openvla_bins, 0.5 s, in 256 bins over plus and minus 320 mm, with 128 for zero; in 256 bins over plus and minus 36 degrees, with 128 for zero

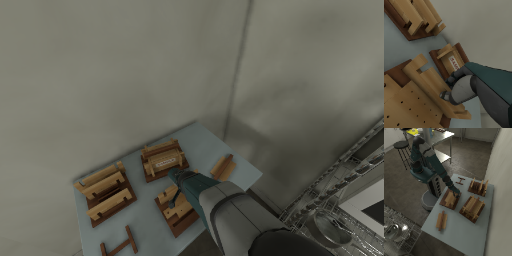R -61 260 691, 15 65 75, -62 -53 58, 7, tips 16 37 124, 21 58 124, 4 59 125. Base. Head 65 41. Camera 1609, 0 -75 -66

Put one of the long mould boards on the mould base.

128 129 130 128 128 128 0 128 128 128 128 128 128 128 128 128 128 128 128 128 128
